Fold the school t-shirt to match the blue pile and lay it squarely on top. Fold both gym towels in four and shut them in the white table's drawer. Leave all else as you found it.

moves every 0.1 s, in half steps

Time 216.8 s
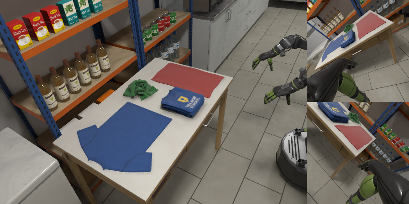C540 R664737606500600500406500534096t515488623i521606624m504606625r487607622l472604602e731717656 L650731511501600500594499466096t515512623i521394624m504394625r487393622l472396602e697724443

R503498500 L503498500
R503494500 L503494500
R503484500e500486500 L503484500e500486500
R501472502e500472500 L501470502e500472500
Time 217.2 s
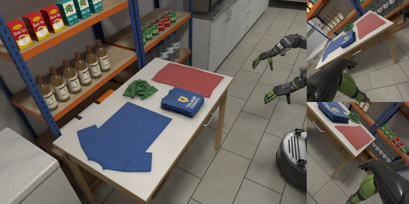C540 R664735606500600500406500534096t515488623i521606624m504606625r487607622l472604602e731716655 L650729511501600500594499466096t515512623i521394624m504394625r487393622l472396602e697723443

R502458503e500462500 L501458502e498462501
R502452503e499460498 L504452502e496462505
R503452500e499458498 L504452502e497460502
R503460500e499462498 L501458502e498464501
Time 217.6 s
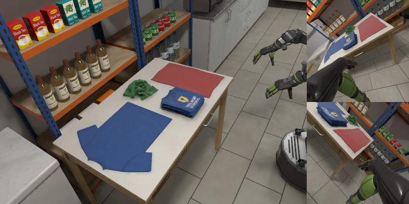C540 R664725606500600500406500534096t515488623i521606624m504606625r487607622l472604602e731707655 L650720511501600500594499466096t515512623i521394624m504394625r487393622l472396602e696714444

R503466500e500468500 L503464500e500468500
R503466500e500468500 L503466500e502468499
R503462500e500464500 L503460500e500464500
R503460500e500462500 L503460500e500464500
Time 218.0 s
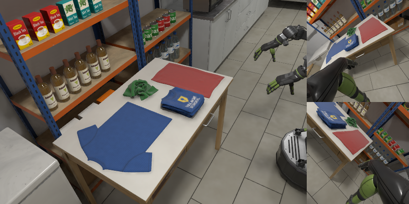C540 R664718606500600500406500534096t515488623i521606624m504606625r487607622l472604602e731699655 L650712511501600500594499466096t515512623i521394624m504394625r487393622l472396602e696707444

R501462502e500464500 L504462502e500464500
R501464502e500466500 L502464503e500466500
R504462502e500464500 L501462502e500464500
R504462502e500464500 L503460500e500462500
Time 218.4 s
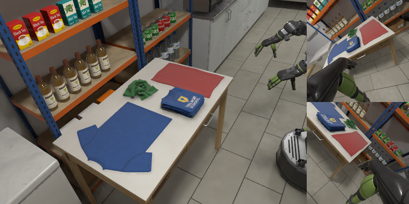C540 R664710606500600500406500534096t515488623i521606624m504606625r487607622l472604602e731691655 L650704511501600500594499466096t515512623i521394624m504394625r487393622l472396602e696699444

R503464500e500468500 L503464500e502466499
R503462500e500464500 L504462502e500464500
R503462500e500464500 L504460502e500464500
R502464503e500464500 L503462500e502464499
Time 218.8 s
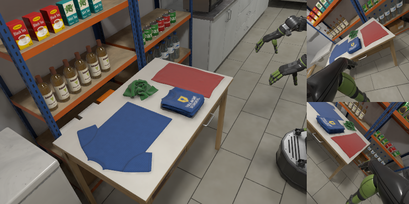C540 R664702606500600500406500534096t515488623i521606624m504606625r487607622l472604602e731684655 L650696511501600500594499466096t515512623i521394624m504394625r487393622l472396602e696691444

R504472502e501468502 L501470502e505464496
R503482500 L501482502e503476498
R503494500 L504494502
hold
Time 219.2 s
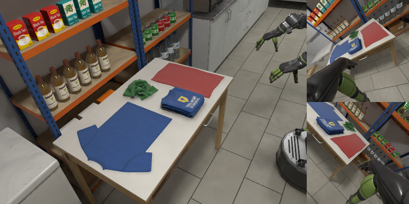C540 R664700606500600500406500534096t515488623i521606624m504606625r487607622l472604602e731679656 L650694511501600500594499466096t515512623i521394624m504394625r487393622l472396602e697686443

hold
hold
hold
hold
R503500498497500500500
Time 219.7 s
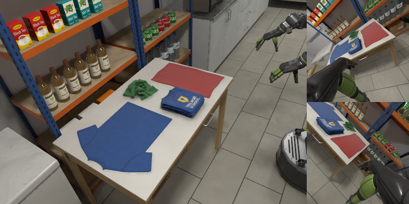C540 R664700606500600500406500534096t515488623i521606624m504606625r487607622l472604602e731679656 L650694511501600500594499466096t515512623i521394624m504394625r487393622l472396602e697686443

R503504490492500499500
R505508484485498496500e500508500
R508512477478498494500e501508502
R508512471472500493500e504510505
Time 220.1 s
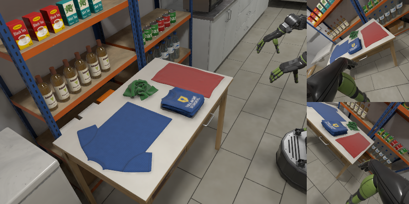C540 R665702601503599487406507533096t515488623i521606624m504606625r487607622l472604602e731681656 L650694511501600500594499466096t515512623i521394624m504394625r487393622l472396602e697686443

R510514463467500490500e502514503
R512514456460502487500e501516502
R513510450455502487500e502518503
R516504448448504484500e506522505 Le498500501
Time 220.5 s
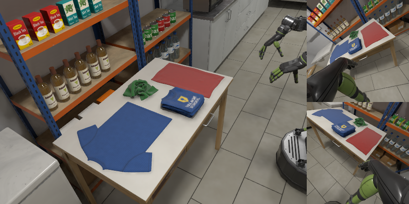C540 R667705590512590458408526528096t515488623i521606624m504606625r487607622l472604602e732684657 L650694511501600500594499466096t515512623i521394624m504394625r487393622l472396602e697687443

R518496444443508481500e506526505
R518486441438510477500e505524504
R518480441433512471500e509532506
R516464445428514467500e508528504
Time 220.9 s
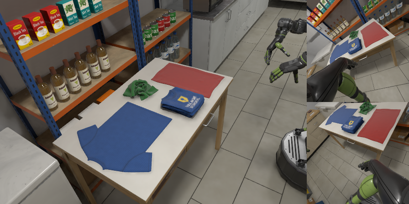C540 R671700575522557421418555516096t515488623i521606624m504606625r487607622l472604602e734690658 L650694511501600500594499466096t515512623i521394624m504394625r487393622l472396602e697687443

R514452452425516464500e513530508
R507442462422520459500e513532508
R501430474419520456500e516534508
R496422488419520453500e515532506
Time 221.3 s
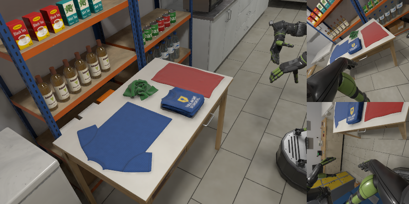C540 R671685567518497402440578486096t515488623i521606624m504606625r487607622l472604602e736696659 L650694511501600500594499466096t515512623i521394624m504394625r487393622l472396602e697687443

R491418504420520450500e519530508
R486422518420520447500e520528510
R481428532419518446500e521524512
R477436540423516445500e521520512
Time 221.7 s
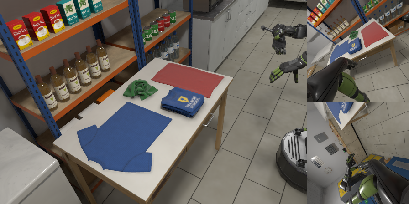C540 R666667572491440421467577445096t515488623i521606624m504606625r487607622l472604602e741702661 L650694511501600500594499466096t515512623i521394624m504394625r487393622l472396602e697687443

R476450548428516444500e524520512
R474466552432516443500e525516514
R473488553437516440500e526512515
R471508552442516436500e528510517
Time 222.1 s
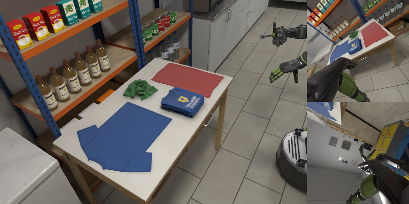C540 R658661584452423459488552415096t515488623i521606624m504606625r487607622l472604602e746705665 L650694511501600500594499466096t515512623i521394624m504394625r487393622l472396602e697686443

R471528552445516431500e528506517
R471546552447516427500e528504517
R476564551449516423500
R483580550453518418500
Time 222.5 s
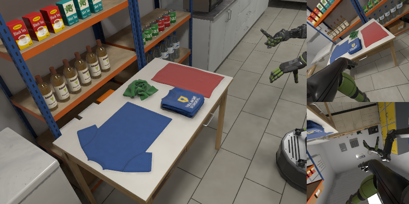C540 R650674597412453493497520402096t515488623i521606624m504606625r487607622l472604602e752706668 L650694511501600500594499466096t515512623i521394624m504394625r487393622l472396602e697687443

R491586552452518413500e526490518
R504590552448520411500e525488516
R519592548447524410500e526486518
R532580549448528411500
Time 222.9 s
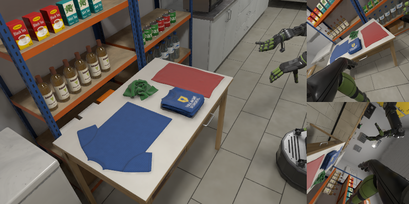C540 R651696608403519514483487402096t515488623i521606624m504606625r487607622l472604602e758703672 L650694511501600500594499466096t515512623i521394624m504394625r487393622l472396602e697687443

R544570545449530416500
R553558540452532423500
R559546535454534429500e521478514
R563536530459534436500e521474514
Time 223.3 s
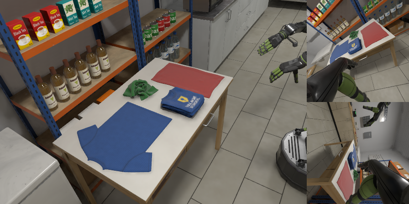C540 R663710617434573517449473418096t515488623i521606624m504606625r487607622l472604602e763699675 L650694511501600500594499466096t515512623i521394624m504394625r487393622l472396602e697687443

R565528526464534439500
R564520522469534446500
R560514517474532452500
R557508512477528460500
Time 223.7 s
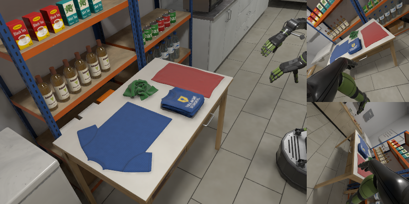C540 R678716621470595510423482439096t515488623i521606624m504606625r487607622l472604602e767695677 L650694511501600500594499466096t515512623i521394624m504394625r487393622l472396602e697687443

R553506510481526464500
R547504509486524468500
R540500507490518473500
R532498506492514479500
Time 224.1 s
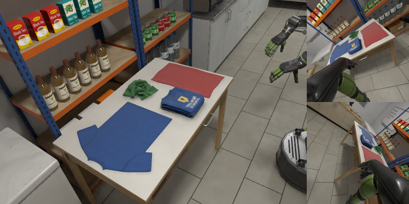C540 R688717622493600503412495453096t515488623i521606624m504606625r487607622l472604602e769693678 L650694511501600500594499466096t515512623i521394624m504394625r487393622l472396602e697687443

R526498505492512483500
R520498503496508488500
R511498502498504494500
hold
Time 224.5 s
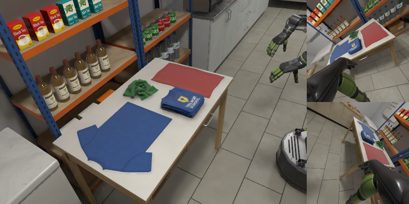C540 R692717622500600500409500458096t515488623i521606624m504606625r487607622l472604602e770692679 L650694511501600500594499466096t515512623i521394624m504394625r487393622l472396602e697687443

hold
hold
hold
hold
R503496500
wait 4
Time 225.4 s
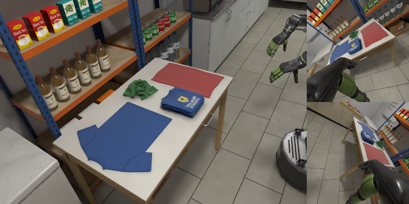C540 R692717623500600500409500458096t515488623i521606624m504606625r487607622l472604602e770692679 L650694511501600500594499466096t515512623i521394624m504394625r487393622l472396602e697687443

B502503500
B504507499
B507511498
B509515497
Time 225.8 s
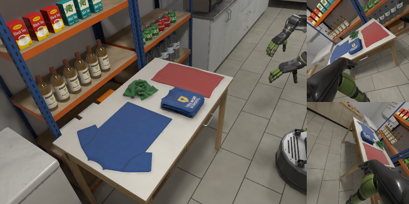C540 R690717621500600500409500458096t515488623i521606624m504606625r487607622l472604602e768692677 L648693510501600500594499465096t515512623i521394624m504394625r487393622l472396602e694687442

B512519497
B515523496
B517527495
B519531494
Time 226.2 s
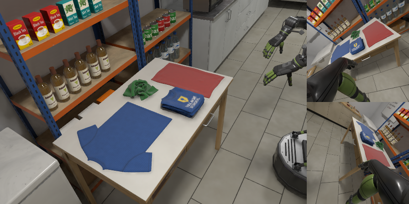C540 R682717615500600500409500460096t515488623i521606624m504606625r487607622l472604602e761692670 L639694505501600500593499464096t515512623i521394624m504394625r487393622l472396602e684687436

B522534494
B524538494
B526541493
B528544492
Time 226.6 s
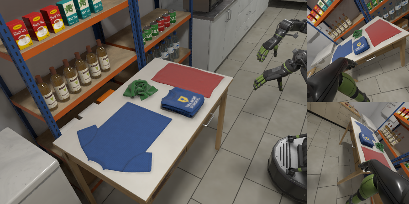C540 R668717606500600500408500461096t515488623i521606624m504606625r487607622l472604602e748692659 L623694496501600500593499462096t515512623i521394624m504394625r487393622l472396602e667687426

B530547492
B532550492
B533552491
B534555491
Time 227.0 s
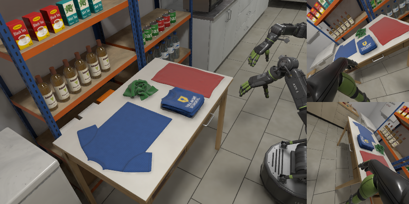C540 R649717593500600500407500464096t515488623i521606624m504606625r487607622l472604602e731692645 L601694485501600500592499460096t515512623i521394624m504394625r487393622l472396602e644687414

B536557490
B538558490
B538560490
B539562489
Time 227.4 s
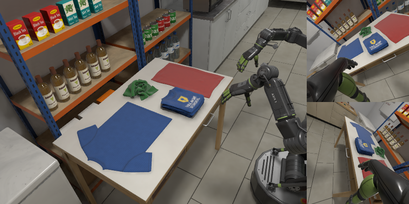C540 R627717579500600500406500466096t515488623i521606624m504606625r487607622l472604602e710692628 L576694472501600500590499457096t515512623i521394624m504394625r487393622l472396602e616687400

B540562489
B540563489
B540564489
B541564489
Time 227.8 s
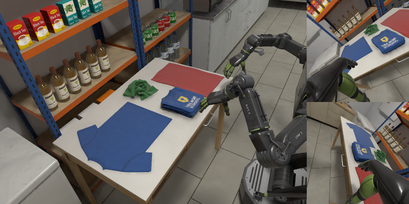C540 R602717565500600500405500470096t515488623i521606624m504606625r487607622l472604602e687692611 L548694459501600500589499454096t515512623i521394624m504394625r487393622l472396602e585687386

B541564489
B541563489
B540563489
B540562489
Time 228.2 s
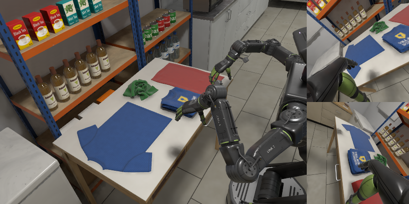C540 R577717551500600500404500473096t515488623i521606624m504606625r487607622l472604602e663692595 L519694447501600500587499451096t515512623i521394624m504394625r487393622l472396602e554687373

B539561490
B538559490
B536558490
B535556490
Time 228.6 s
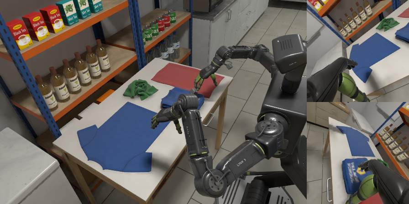C540 R552717539500600500403500476096t515488623i521606624m504606625r487607622l472604602e640692580 L491694437501600500586499449096t515512623i521394624m504394625r487393622l472396602e524687362

B534554491
B533551491
B531548492
B529546492
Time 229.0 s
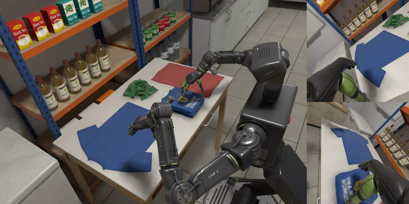C540 R531717529500600500402500478096t515488623i521606624m504606625r487607622l472604602e620692568 L467694429501600500585499447096t515512623i521394624m504394625r487393622l472396602e498687353

B527543492
B525540493
B523537494
B521533495
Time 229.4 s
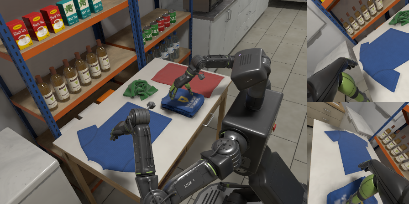C540 R514717522500600500402500480096t515488623i521606624m504606625r487607622l472604602e604692558 L448694423501600500583499445096t515512623i521394624m504394625r487393622l472396602e478687346

B519529495
B516525495
B513521496
B511517497
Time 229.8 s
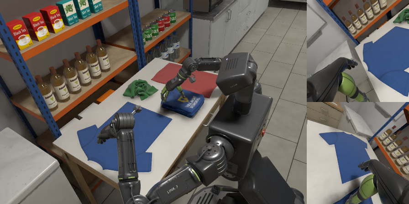C540 R503717517500600500402500482096t515488623i521606624m504606625r487607622l472604602e594692553 L436694419501600500583499444096t515512623i521394624m504394625r487393622l472396602e465687342

B509514498
B506510498
B503505499
hold
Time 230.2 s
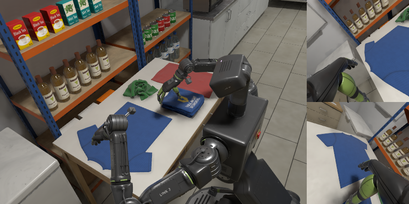C540 R499717515500600500402500482096t515488623i521606624m504606625r487607622l472604602e589692551 L431694418501600500582499443096t515512623i521394624m504394625r487393622l472396602e459687341

hold
hold
hold
hold
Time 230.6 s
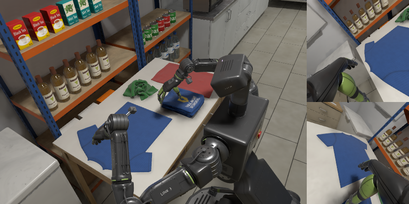C540 R500717516500600500402500482096t515488623i521606624m504606625r487607622l472604602e589692551 L432694418501600500582499443096t515512623i521394624m504394625r487393622l472396602e459687341

hold
hold
hold
R500504500t500510501i500490501m500489500r500489500l500492504 L512504506t500490501i500510501m500511500r500511500l500508504
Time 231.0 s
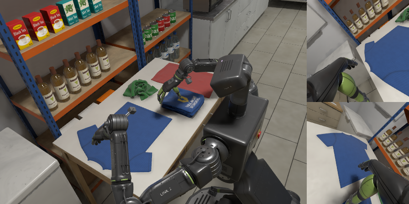C540 R499717516500600500402500482096t515488623i521605624m504606625r487607622l472604602e589692551 L432694418501600500582499443096t515512623i521395624m504394625r487393622l472396602e459687341

R497510500t500512501i500488501m500488500r500488500l500491505 L521512512t500489501i500512501m500512500r500512500l500509505
R496514501t500513501i500486501m500488500r500488500 L529520518t500487501i500514501m500512500r500512500
R493516500t500512500i500489500m500488500r500488500l501493503 L533524520t500488500i500511500m500512500r500512500l501507503
R493522500t500513500i500488500m500488500r500488500l501491503 L538530524t500488500i500512500m500512500r500512500l501509503
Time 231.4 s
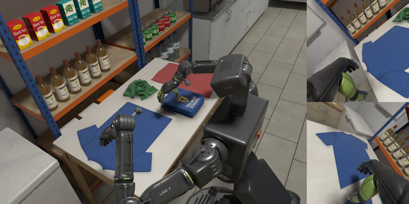C540 R497721516500600500402500482069t515504624i521588626m504590625r488590622l472594608e589693550 L438699422501600500582499443069t515496624i521412626m504411625r488410622l472406608e459688342

R493524500t500512500i500490500m500488500r500488500l501490502 L539534526t500488500i500510500m500512500r500512500l500510502
R491526502t500512500i500489500m500488500r500488500l500486501 L540538527t500488500i500511500m500512500r500512500l500514501
R491528502t500501500i500498500m500496500r500494500l500492500 L542544526t500496500i500502500m500501500r500506500l500507500
R491530502t500508499i500495499m500498499r500495500l500494500 L541548524t501485498i500507499m500503499r500505500l500506500
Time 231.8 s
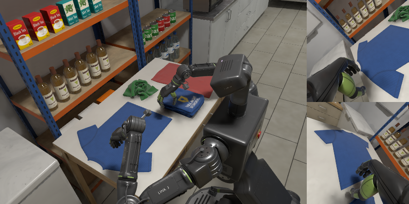C540 R495727516500600500402500482048t515515625i521578626m504578625r488577622l473579609e588696550 L446708428501600500582499443048t515484624i521422626m504421625r488422622l473420609e458691345

R493530500t500502500i500496500m500496500r500496500l500497500 L541550524501500502500t500498500i500502500m500503500
R492532499t500503500i500495500l500497500 L538550524t500494499i500506499
R494532499501498502500t500502500r500498500 L536554521t501485497i500511498m500508499
R496532501t501512498i500494499m500498499 L532556519t499502500i500499500m500501500
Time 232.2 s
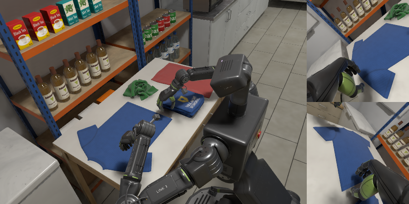C540 R493734516500600500402500481040t515519624i521573625m504574625r488574622l473576609e587699549 L454720433500600500582500443028t516472623i521431624m504427625r488424622l472422609e457697348

R498532501t500502500i500499500m500499500 L529558516i500496501
R500534500t500507499i500496499m500497499 L524558512t499511502
R502532499t499495501i500503500m500500501 L520556510
R502530499 L516554505
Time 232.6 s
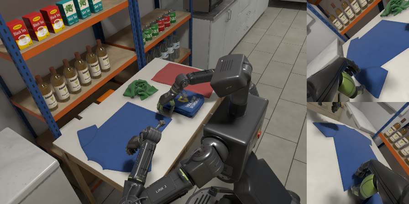C540 R493742517500600500402500481033t515524624i521571625m504572625r488574622l473576609e588702549 L459733436500600500582500443041t515481624i521425626m504425625r488424622l472422609e458703350

R500528500 L512554503
R502528499 L510552500e510516493
R502526499 L508550501
R502524499 L506544501
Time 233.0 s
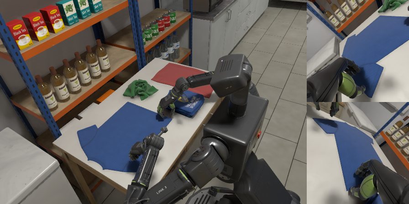C540 R493748517500600500402500482038t515520624i521573625m504573626r488574622l473576609e588705548 L460744436500600500582500443042t515482624i521425626m504425625r488424622l472422609e460707348

R502520499 L506542501
R502516499 L504534499
R502512499 L503526498
R502506499 L502514499
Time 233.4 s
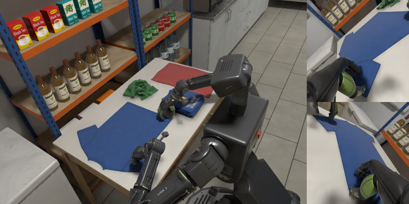C540 R493751517500600500402500482038t515520624i521573625m504573626r488574622l473576609e589706547 L461751436501600500582500443042t515482624i521425626m504425625r488424622l472422609e462711347

hold
hold
L502498499
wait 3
L502496499
hold
hold
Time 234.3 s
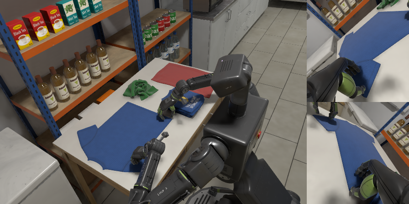C540 R493751517500600500402500482038t515520624i521573625m504573626r488574622l473576609e589706547 L461751436500600500582500443042t515482624i521425626m504425625r488424622l472422609e462711347

hold
R500502500 L503502498
R499506498 L503506498500498503500
R498508497 L503510498
R498510497 L504512499
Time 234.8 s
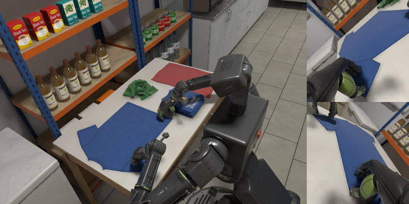C540 R492753517500600500402500482038t515520624i521573625m504573626r488574622l473576609e588707547 L461753436499600500583501444042t515482624i521425626m504425625r488424622l472422609e462712347

R499510498 L503510500
R499508498502500499500 L503508500
hold
L502500499
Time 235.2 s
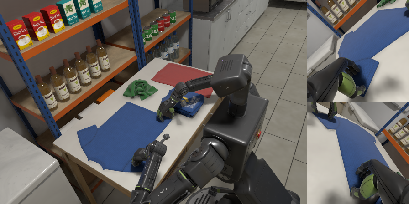C540 R492755516500600500402500481038t515520624i521573625m504573626r488574622l473576609e587708547 L461755436499600500583501444042t515482624i521425626m504425625r488424622l472422609e463713347

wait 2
R502500499 L502500499
R502502499 L502502499
R502504499 L502504499
R502506499 L502504499
